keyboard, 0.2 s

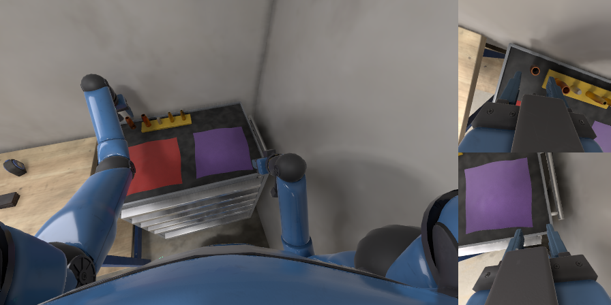R 125 588 339, -14 82 55, 97 0 24, 49. L -484 592 588, -14 94 31, 92 0 40, 54. Base. Camera 1657, 0 84 54, 100 0 0

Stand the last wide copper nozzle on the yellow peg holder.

L> a2 f20 w6
